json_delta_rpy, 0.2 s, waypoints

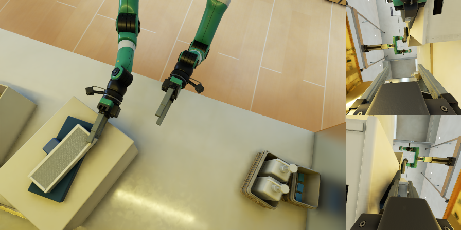R 734 -49 271, 100 -1 -4, 4 0 100, 24. L 599 134 307, 99 -11 0, 0 0 -100, 80. Base. Camera 797 203 942, -33 -4 -94, -31 95 6

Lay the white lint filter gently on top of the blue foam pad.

{"right": {"position": {"x": 0.2, "y": 0.0, "z": -0.1}, "rotation": {"roll": 0.4, "pitch": 0.5, "yaw": 0.0}, "grip": 0.53}, "left": {"position": {"x": 0.1, "y": 0.1, "z": 0.0}}, "base": {"forward": 0.0, "left": 0.2, "turn_left": 0.0}}
